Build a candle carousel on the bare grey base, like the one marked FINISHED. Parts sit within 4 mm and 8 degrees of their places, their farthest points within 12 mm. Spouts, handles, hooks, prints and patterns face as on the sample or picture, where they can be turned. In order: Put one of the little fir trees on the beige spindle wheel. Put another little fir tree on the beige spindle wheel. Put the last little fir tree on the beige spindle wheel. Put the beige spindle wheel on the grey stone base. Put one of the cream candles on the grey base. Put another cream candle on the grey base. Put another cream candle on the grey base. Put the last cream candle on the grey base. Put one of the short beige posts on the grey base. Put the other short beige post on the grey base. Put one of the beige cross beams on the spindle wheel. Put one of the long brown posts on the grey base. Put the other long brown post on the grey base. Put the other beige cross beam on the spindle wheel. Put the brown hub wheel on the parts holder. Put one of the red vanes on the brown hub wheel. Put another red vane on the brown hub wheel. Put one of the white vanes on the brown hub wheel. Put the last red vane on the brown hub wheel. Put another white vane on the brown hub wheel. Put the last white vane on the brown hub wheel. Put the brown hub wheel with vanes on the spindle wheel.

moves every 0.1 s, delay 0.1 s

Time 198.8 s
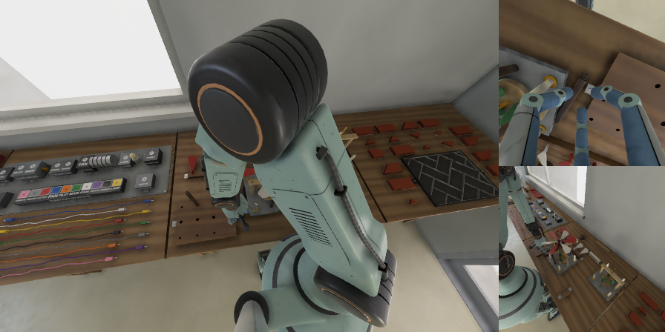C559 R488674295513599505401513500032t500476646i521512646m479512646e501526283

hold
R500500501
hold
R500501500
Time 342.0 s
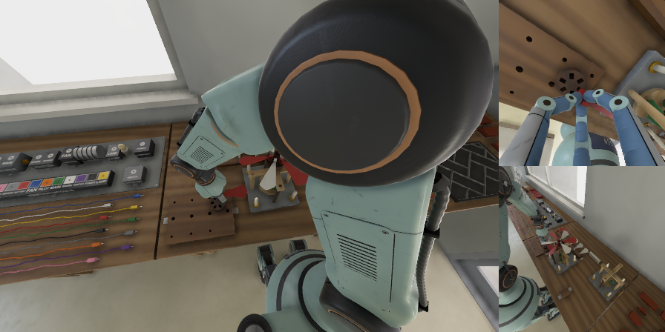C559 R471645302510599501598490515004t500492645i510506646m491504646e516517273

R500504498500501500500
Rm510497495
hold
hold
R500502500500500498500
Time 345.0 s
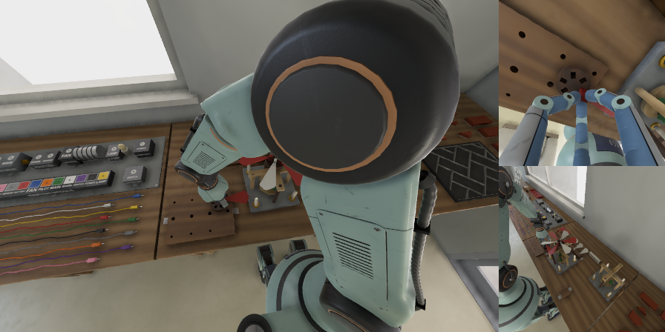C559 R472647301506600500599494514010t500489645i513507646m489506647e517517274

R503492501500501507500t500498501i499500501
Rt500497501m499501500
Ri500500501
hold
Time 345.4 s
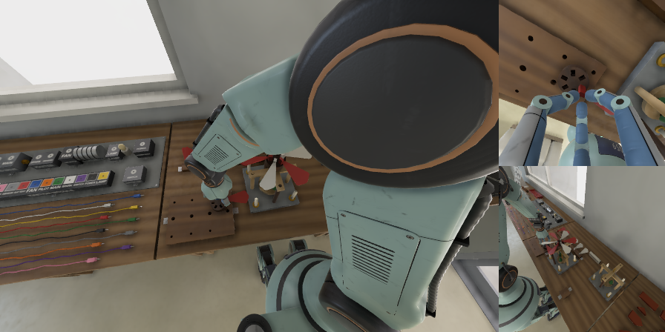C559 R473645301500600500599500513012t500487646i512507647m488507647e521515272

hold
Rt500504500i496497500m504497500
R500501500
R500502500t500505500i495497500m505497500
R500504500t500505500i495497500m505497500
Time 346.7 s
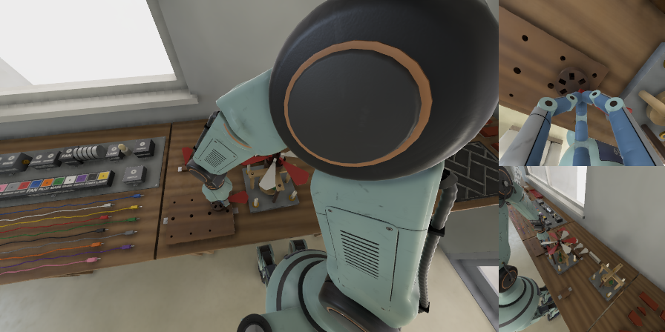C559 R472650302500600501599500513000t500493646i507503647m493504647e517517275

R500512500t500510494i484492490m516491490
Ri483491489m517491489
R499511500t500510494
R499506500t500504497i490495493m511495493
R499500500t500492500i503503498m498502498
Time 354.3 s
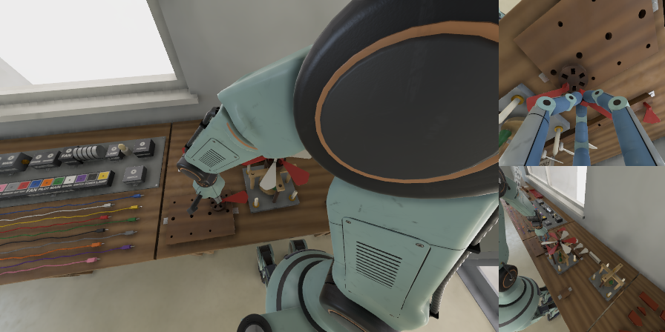C559 R465643304493599508440489579004t500492646i510505646m491504646e521514271

R499512502501497503500
R500508501
R500503500t500505497i487497493m513496493
hold
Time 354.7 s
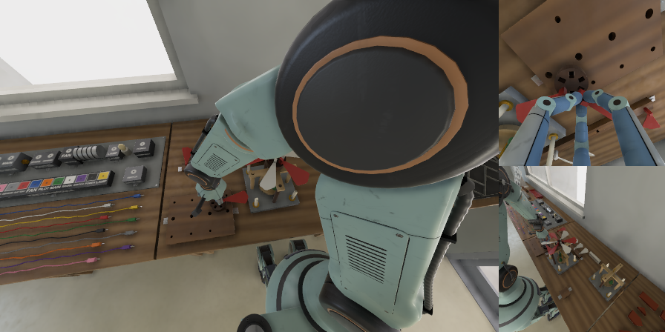C559 R465648304489599509437486577004t500492646i510505646m491504646e519516273

hold
R500501500i488497494m513497494
R500503500
R500505500
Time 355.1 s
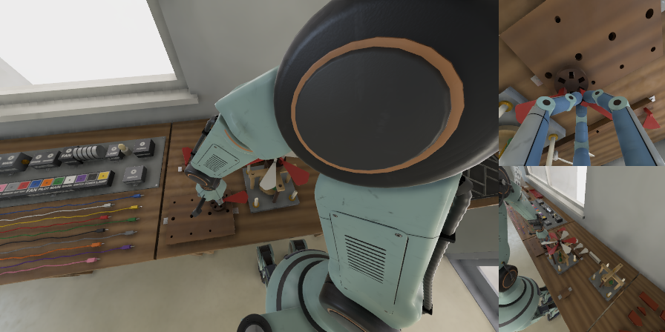C559 R465648304489599509437486577004t500492645i510505646m491505646e519516273

R500505500t500504498
R500505500
R500505500
R500506500
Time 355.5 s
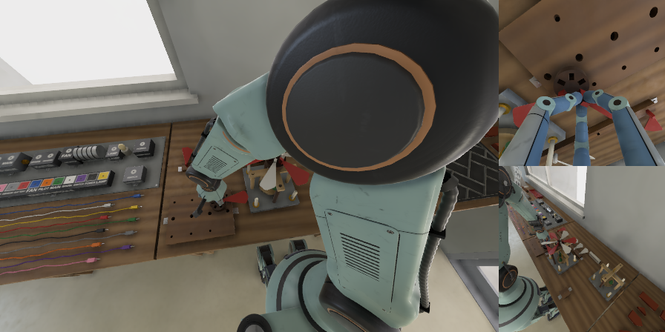C559 R465650304489599509437486577004t500492645i509506646m491505647e517517274

R500505500i488497494
R500504500m514497493
hold
hold
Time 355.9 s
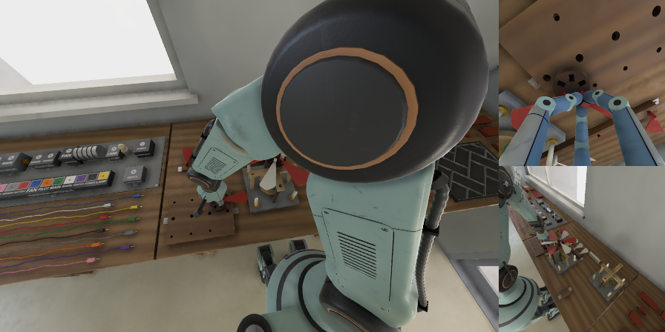C559 R465651304489599509437486577003t500493645i509506646m491505647e517517274

hold
R500501500t500501499i494499497m507498497
R500499500t500499500i499500500m500499500
R499496501499501498500t500498500i502501500m498501500
R498492502498501497500t500497500i502501500m498501500
R497489502496501495500t500498500
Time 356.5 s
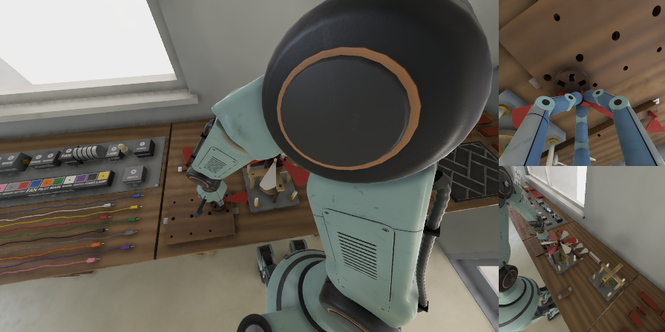C559 R465650304491599508438488577007t500491645i511506647m489505647e517517274

R497488502495501494500
R497490502495502495500t500499500i499500500m499501500
R498493502496502496500t500498501i499500500
R499496501t500497501i500501500
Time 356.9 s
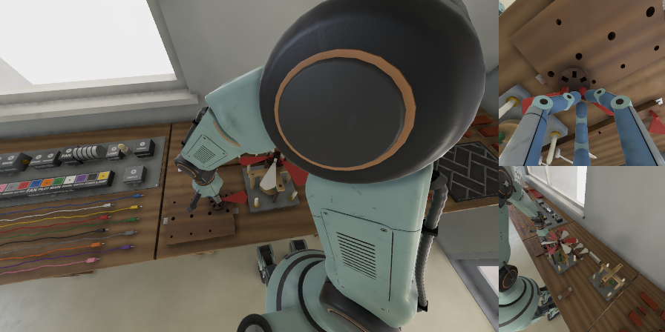C559 R464646305498600502439498579010t500489645i512507646m488506647e516518275

Ri501500500
Rt500498501
hold
Rt500504501i496498500m505498500
R500501500
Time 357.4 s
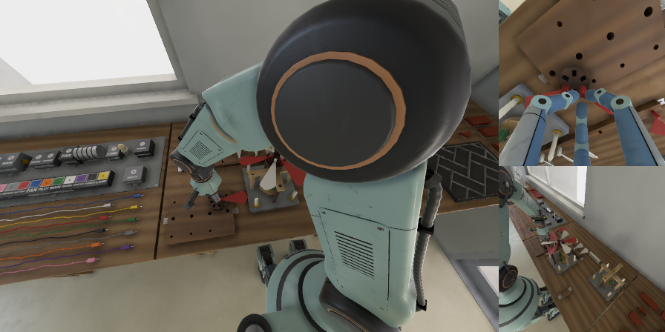C559 R464645305500600501439499580012t500486646i512507646m488507647e516518275

Rt500505500i496498500m505497500
R500501500t500506500i496498500m505497500
Rt500505500i496498500m505497500
R500502500t500504500i496497500m504498499
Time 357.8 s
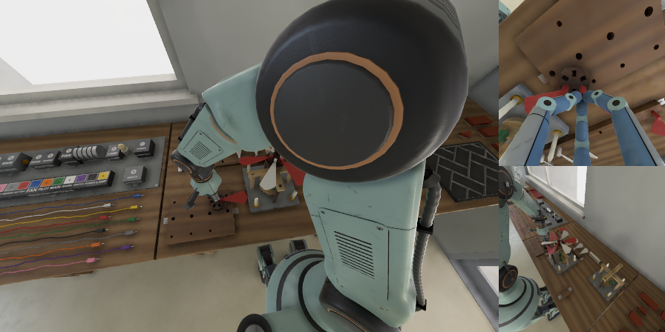C559 R464645305500600501439499580002t500492647i508505647m493504647e516518275

R500503500t500503498i497498498m505497497
R500505500t500506497i494496497m508495496
R500507500
R500510500
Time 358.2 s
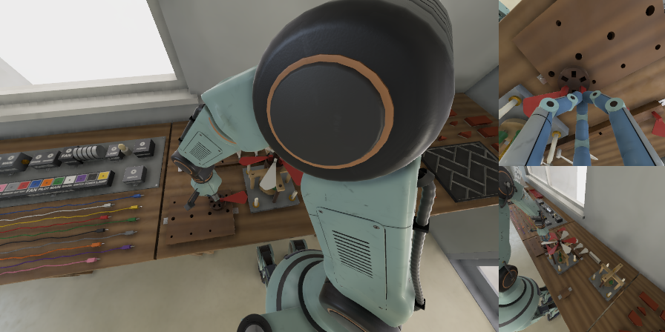C559 R464647305500600501439499580000t500493647i507504647m494504647e515518275

R500514500i494497497
R500514500
R500514499m506498497
R500514499t500506497i494498497
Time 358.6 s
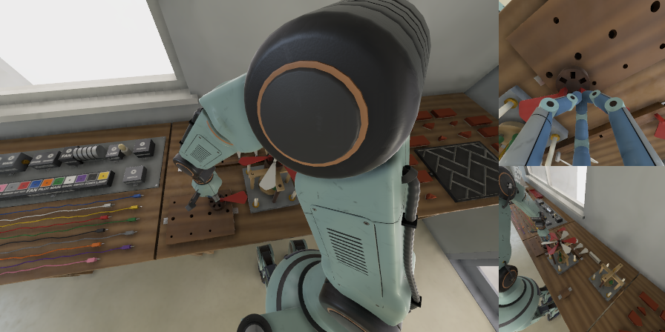C559 R463649306499600501439499580000t500492648i508503647m495502646e513519276

Rt500510494i488495493m510496495
Rt500511494i487494493m511495495
Rt500512494i486494492m512494494
R500512499499500499500t500513494i485493491m513493494
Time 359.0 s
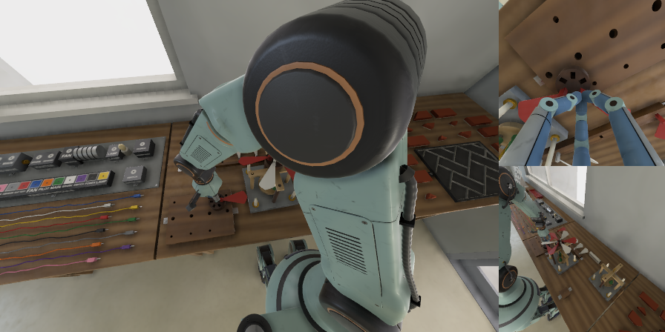C559 R463650306499600501439499580000t500492647i508503647m496502644e513520277

R500512499t500514493
Rt500515493i484492490m514492493
Rt500516492i482492489m515491492
R500511499t500515492i483492489
R500505499t500507495i490496493m506496496
R500499499t500493498i503504498m493504501
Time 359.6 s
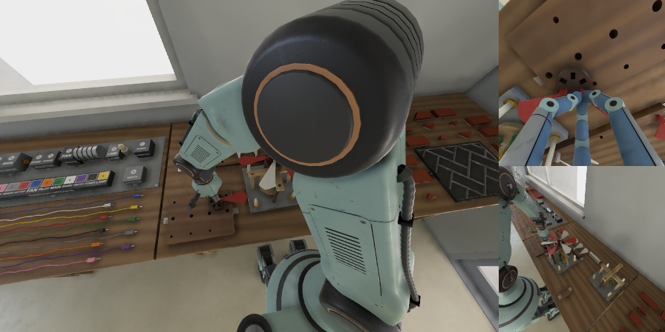C559 R463649306500600501439499580000t500493648i508503647m497502645e513520277

R501494501t500485499i512508500m484509502
R502488505t500486500i512508501m485508502
R505486513500502500500
R509486524500505500500
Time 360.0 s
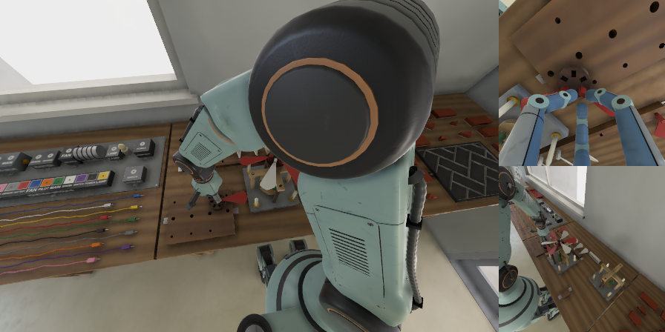C559 R464646307500600500440500580024t500479646i517509647m484510646e516518276

R513486536500510500500m498501500
R517487545500514500500
R519496550500516500500
R521505551500518500500
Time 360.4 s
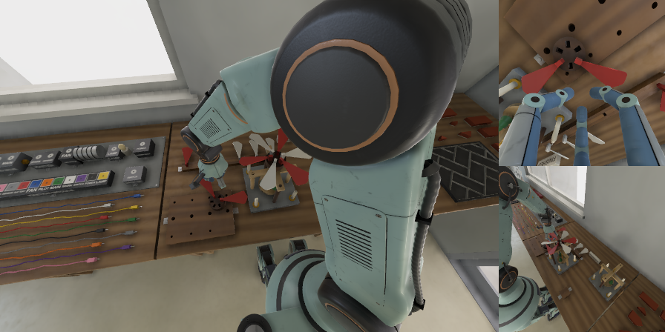C559 R470641321500600500451500587029t500477647i520511647m481511647e519518279

R524512549500518500500
R526515546500517500500
R525516541501514500500
R522514535501510500500
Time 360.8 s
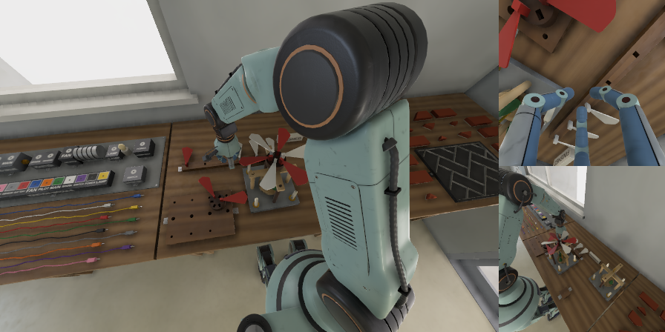C559 R481646344500600499478501598029t500477647i520511647m480511647e521526292

R515511524501506500500
R509508513
hold
R501501501500500499500
